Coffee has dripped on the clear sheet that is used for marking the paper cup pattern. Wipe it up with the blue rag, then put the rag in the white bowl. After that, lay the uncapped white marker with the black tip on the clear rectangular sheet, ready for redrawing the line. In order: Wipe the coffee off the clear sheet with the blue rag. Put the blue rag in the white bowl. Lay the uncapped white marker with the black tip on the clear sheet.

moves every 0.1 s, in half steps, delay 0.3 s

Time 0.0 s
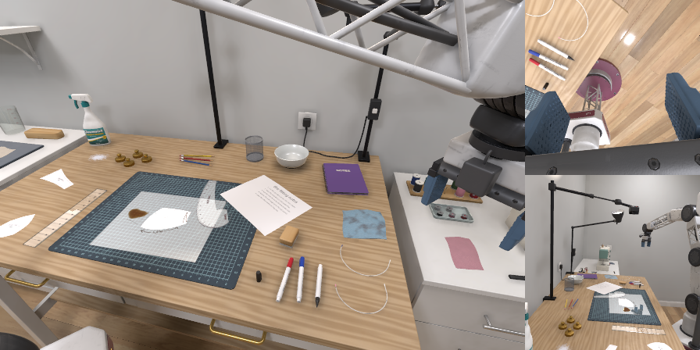C534 R566571322500600500552500415094e415484301

hold
R501512510500496500500
R501532526500490500500
R503558543500484500500
R504578555500480500500
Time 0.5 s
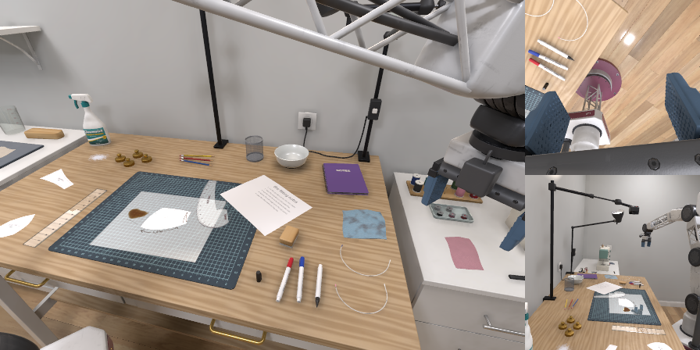C534 R566571322500600500552500415094e415484301

R503590567500476500500
R504590571500474500500
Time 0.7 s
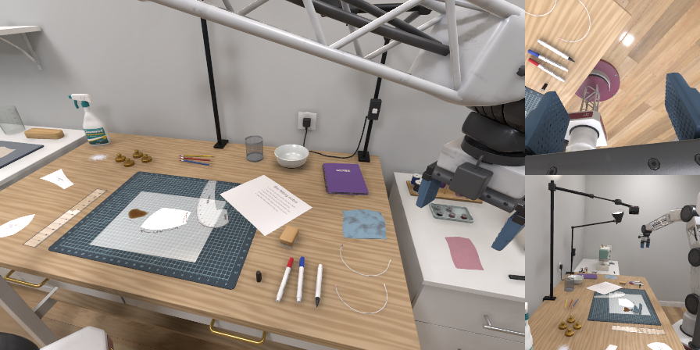C534 R566576325500600500556500417094e416485302

R504588574500474500500
R506586575500474500500
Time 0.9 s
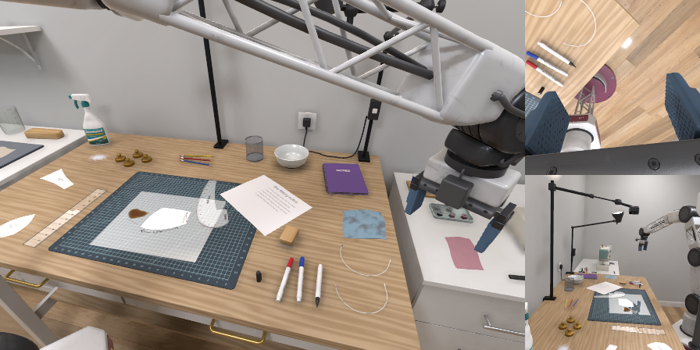C534 R566585331500600500562500422094e419486304

R504584580500472500500
R504582580501472499500
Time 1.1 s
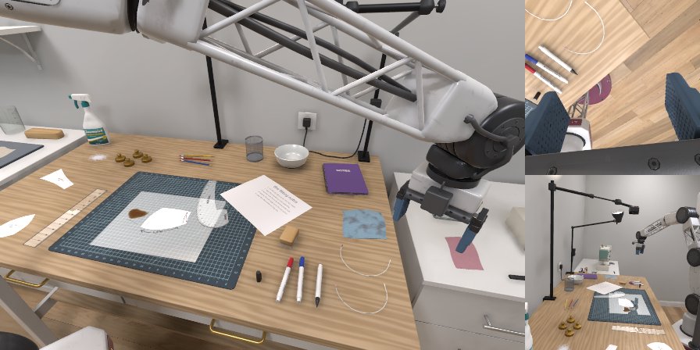C534 R567594339500600500570500428094e423488307

R505576584501470499500
R505576587500470500500
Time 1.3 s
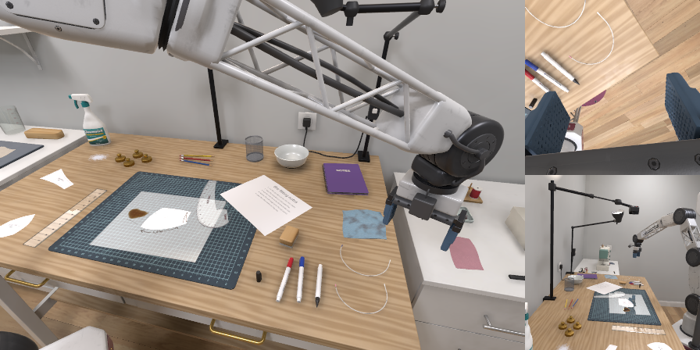C534 R567603347500600499576500435094e427490310

R505572592500470500500
R506568594500470500500
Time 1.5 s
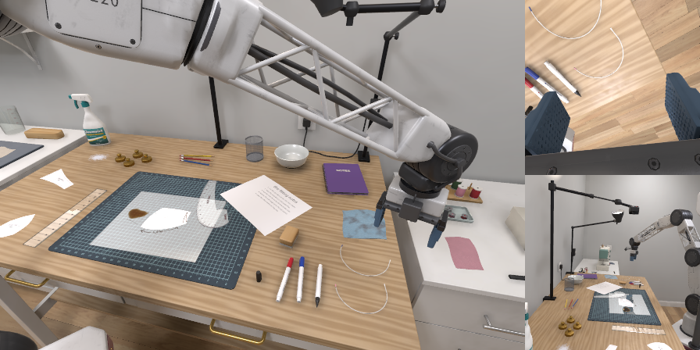C534 R567612356500600500583500444094e431493314

R506562594501472501500
R506560594503472500500
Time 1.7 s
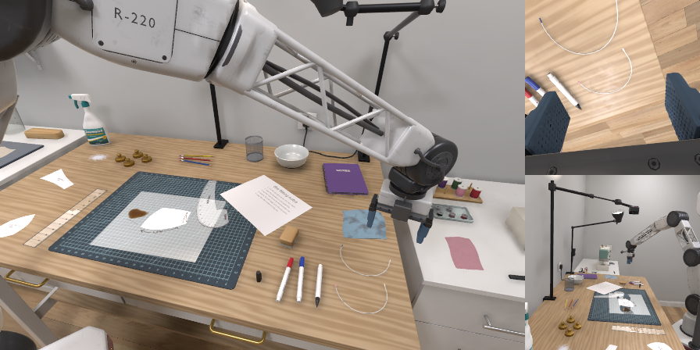C534 R568620365500600499589500453094e436496318

R505548581501474499500
R504536561500480500500
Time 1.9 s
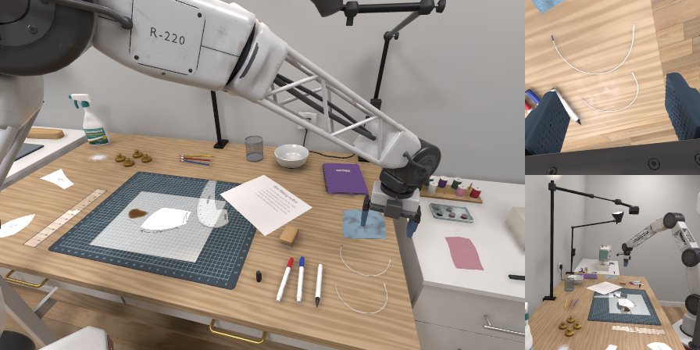C534 R568627375500600499593500464094e440500324

R502518538500488500500
R501508516
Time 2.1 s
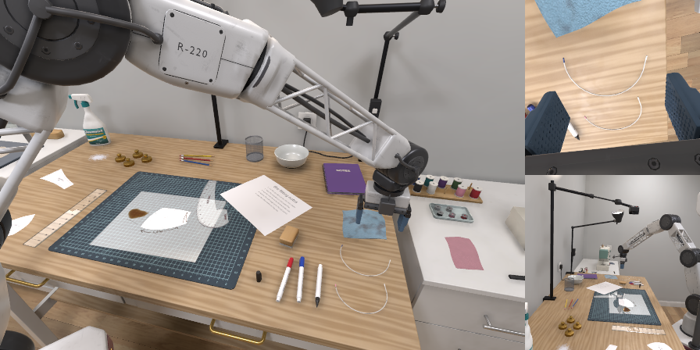C534 R569633385500600500596500473094e444503329

R500500503
hold
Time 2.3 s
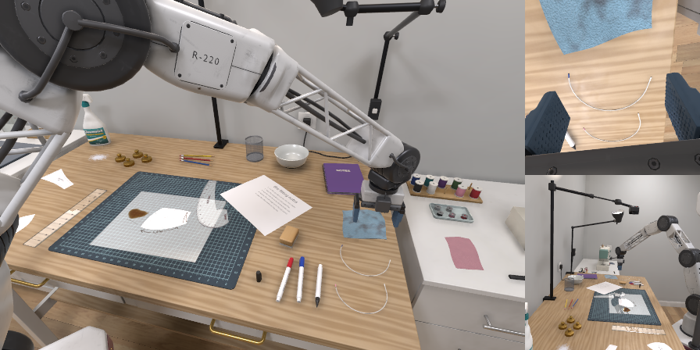C534 R569636391500600500598500480094e447506333

hold
R500500500
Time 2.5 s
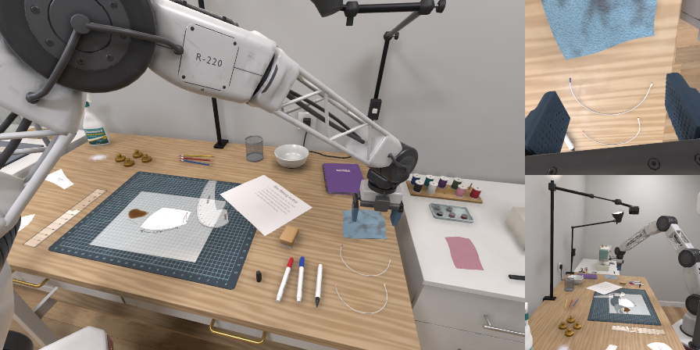C534 R569636392500600500598500481094e447507334

R500500500500500500490
R502510511
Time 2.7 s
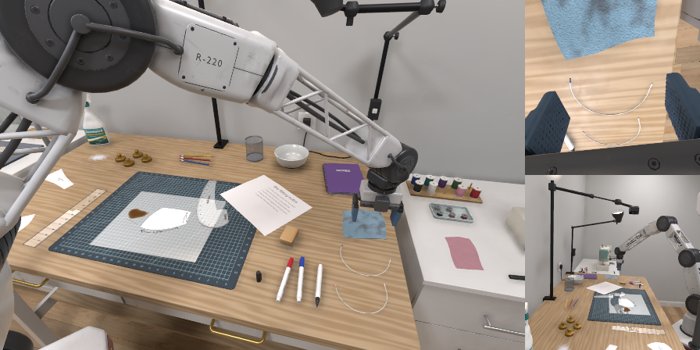C534 R569636392500600500598500481094e447507334

R505524530500500500476
R509540549
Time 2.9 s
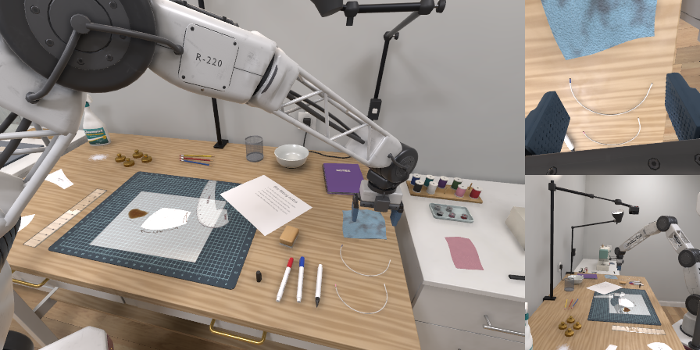C534 R569636392500600500598500480094e447507334

R512550562500500500464
R513558563
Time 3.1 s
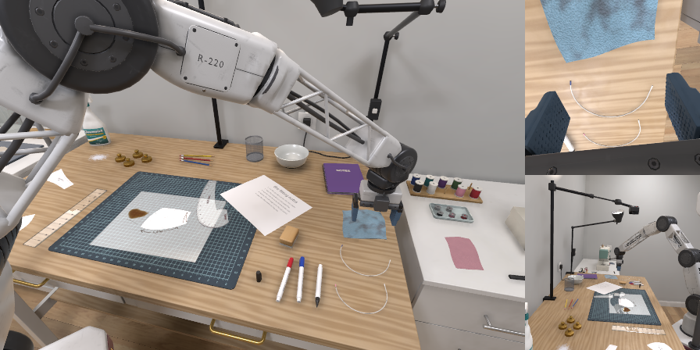C534 R569638394500600500598500481094e448507335

R512560562501500499490
R510554544
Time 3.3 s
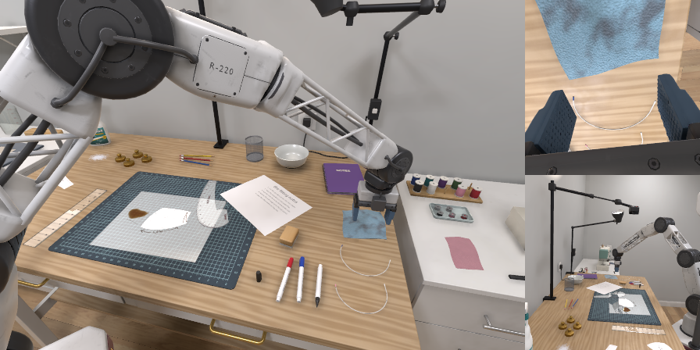C534 R570642399500600500598500480073e450510338

R504548523
R502538509500500500500
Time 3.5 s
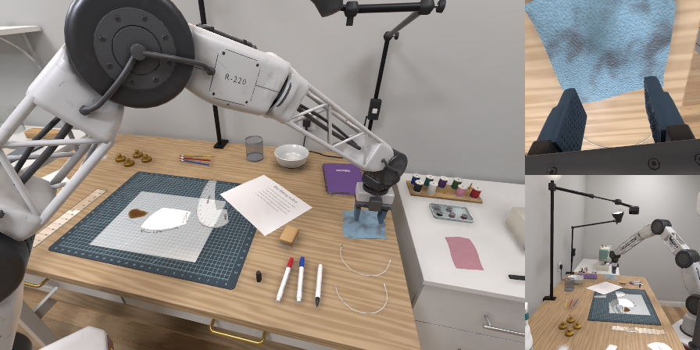C534 R571649406500600500598500481056e454514342

R500532503
R500522500
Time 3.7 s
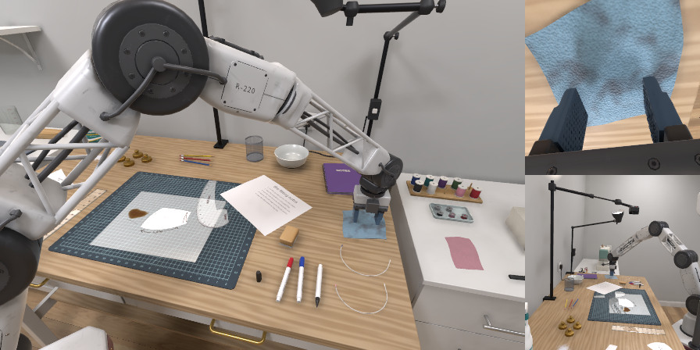C534 R572654410500600500598500480056e457518346

R500510500
hold
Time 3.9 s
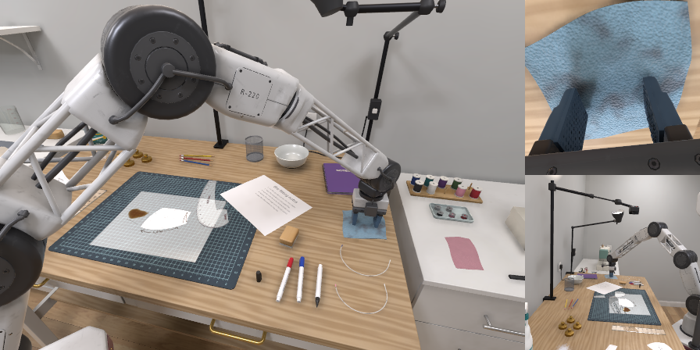C534 R572658411500600500598500481056e459520347

hold
R500508500500500500490
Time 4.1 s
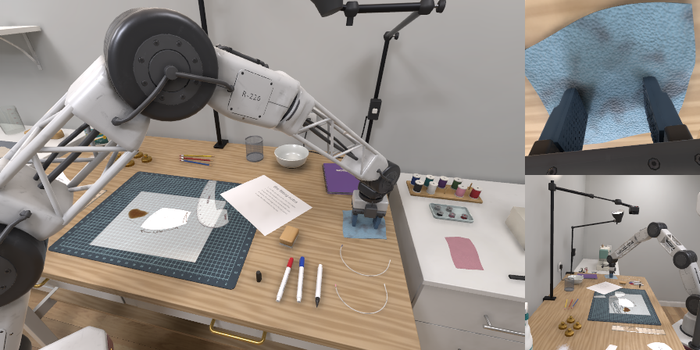C534 R572659411500600500598500481056e460521348

R500506500500500500490
R500506500500500500490
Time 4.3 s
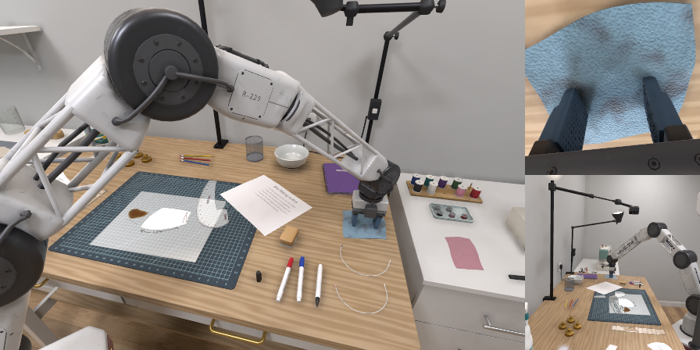C534 R572659411500600500598500480056e460521348

R500506500500500500490
R500506500500500500490
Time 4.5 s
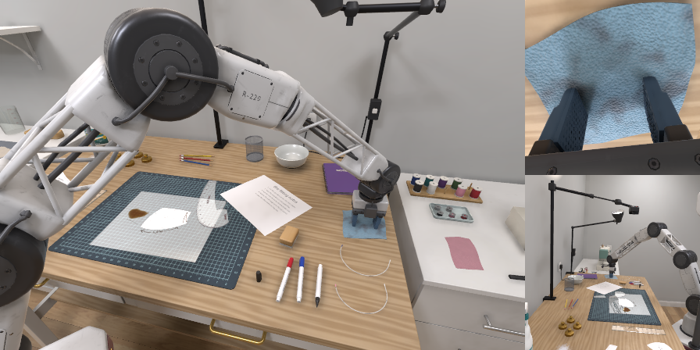C534 R572659411500600500598500481054e460521348

R499506499500500500490
R499506499500500500490
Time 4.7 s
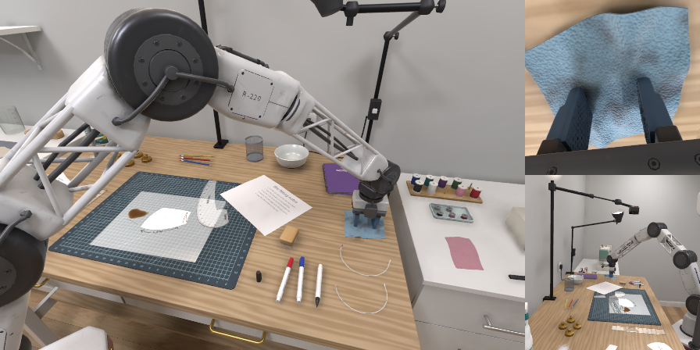C534 R572659411500600500598500480046e460521348

R499506499500500500490
R500506500500500500490
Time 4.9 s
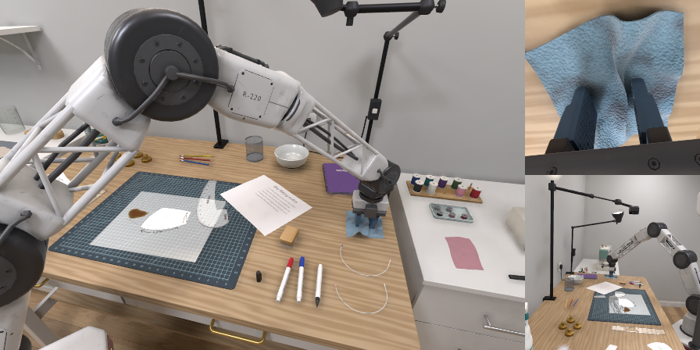C534 R572659411500600500598500480036e460521348

R500506500500500500490
R499506501500500500491
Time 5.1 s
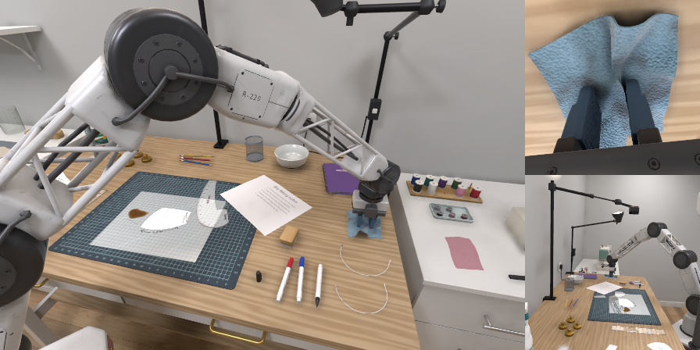C534 R572659411500600500598500480027e460521348

R497506500500500500491
R499506499500500500495
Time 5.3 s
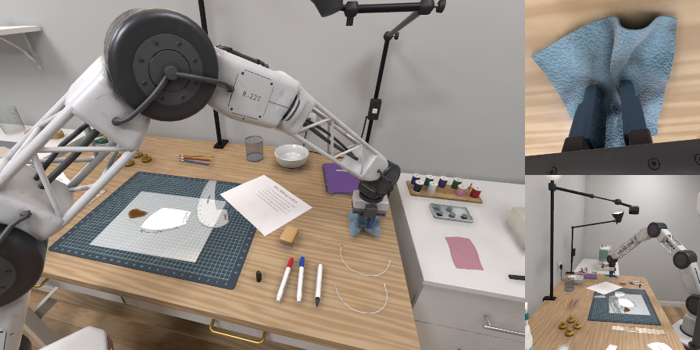C534 R572659411500600500598500480017e460521348

R499496499
R500476500
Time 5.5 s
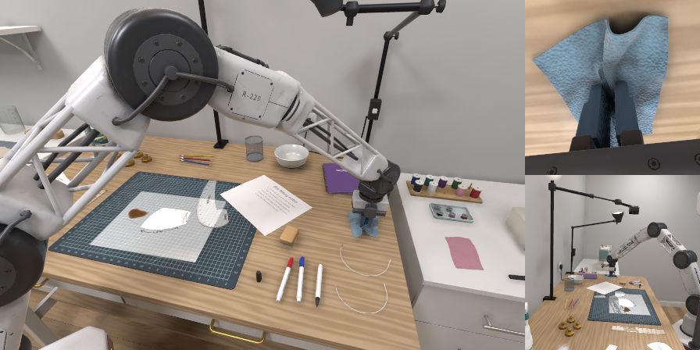C534 R572659411500600500598500480008e460521348

R493448501
R476424503
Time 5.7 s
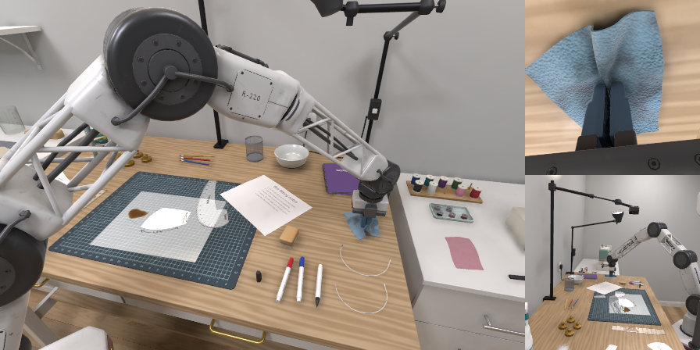C534 R572659411500600500598500480003e459520348

R454416506
R432422507
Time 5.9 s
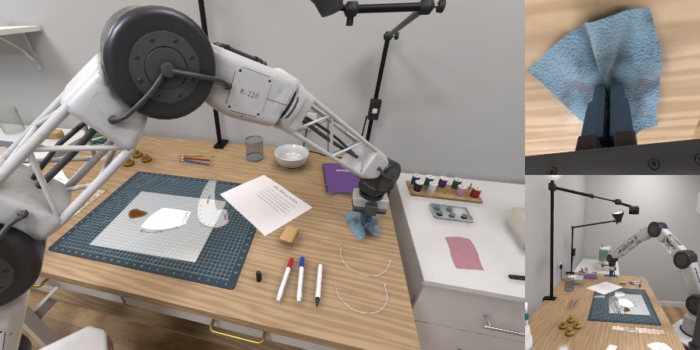C534 R572656411500600500598500480003e459520347

R413438508
R403450509
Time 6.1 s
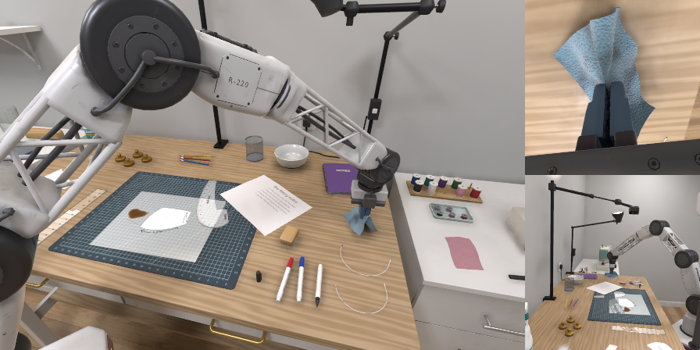C534 R569647411500600500598500480003e455516346

R396460510
R392474511
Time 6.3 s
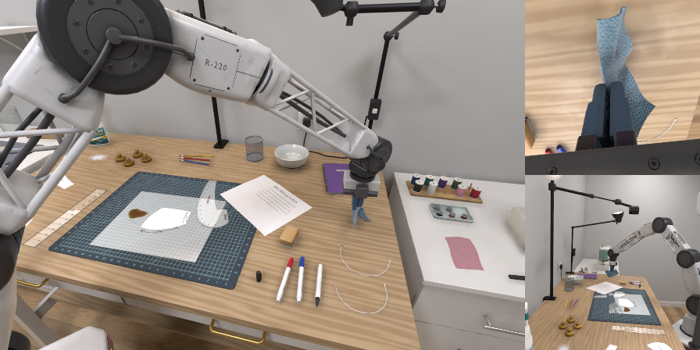C534 R561639412500600500598500480003e448510344

R390486512
R389496511
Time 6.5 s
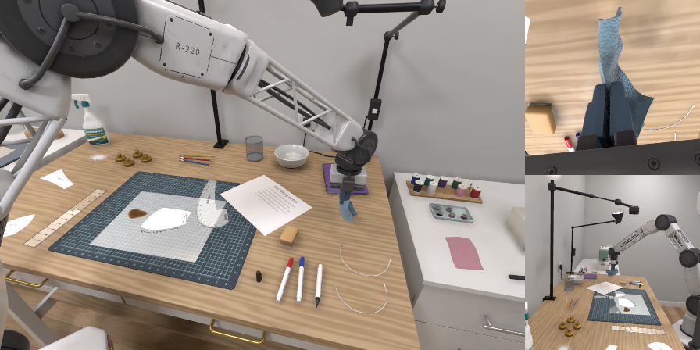C534 R550635413501600500598499480003e439505341

R389500511
R389500511
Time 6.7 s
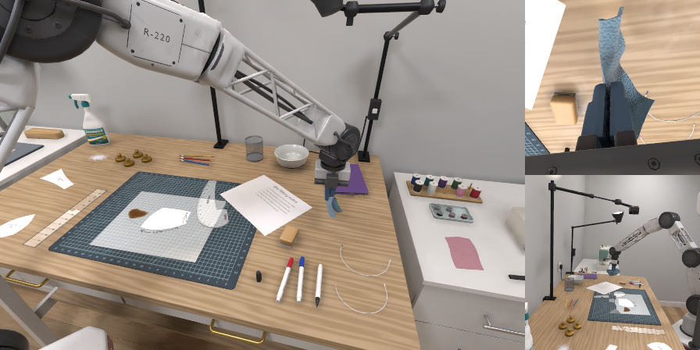C534 R539632414501600500598499480003e431500339

R389500513
R387500512
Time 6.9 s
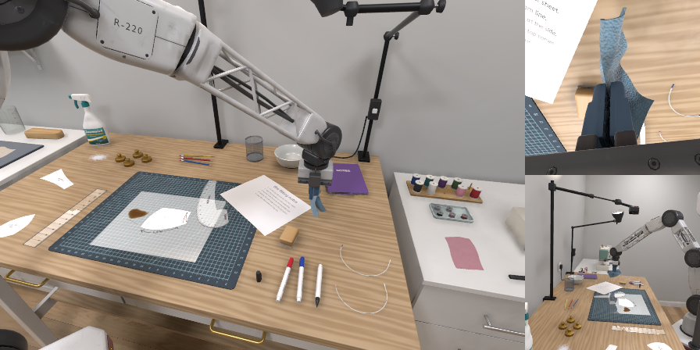C534 R527632414501600500598499480003e423496337

R389500511
R389500511
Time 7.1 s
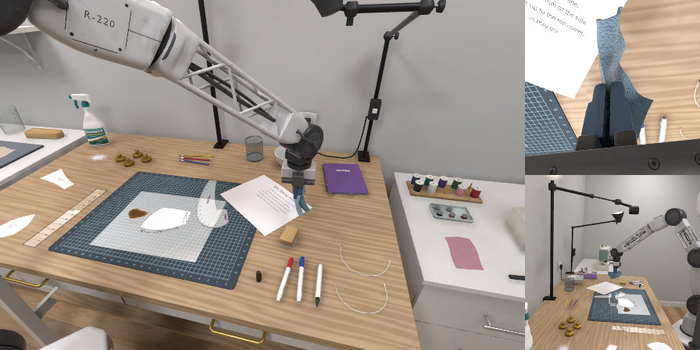C534 R515632415501600500598499480003e416493335

R389500511
R389500511
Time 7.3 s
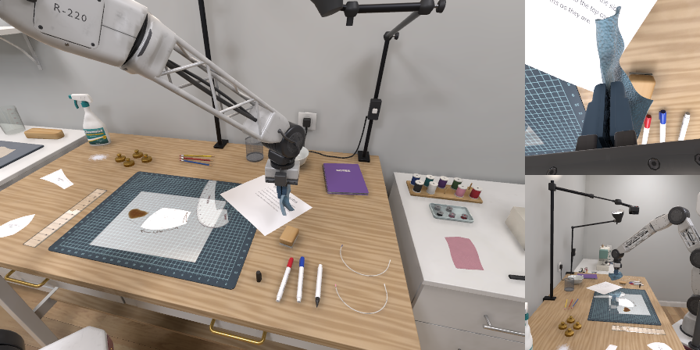C534 R503632416501600500598499480003e409491333

R387500512
R387500512
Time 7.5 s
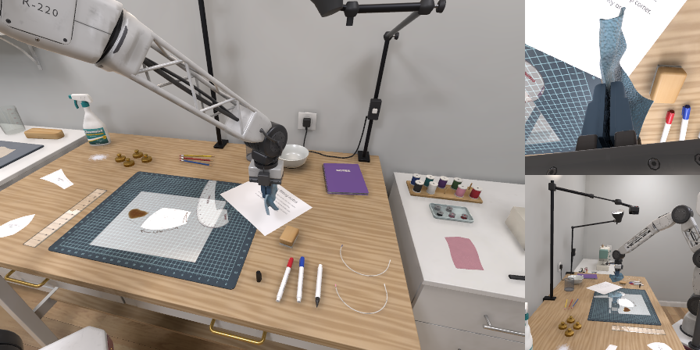C534 R491632417501600500598499480003e402489331

R390500512e452482479
R390498512
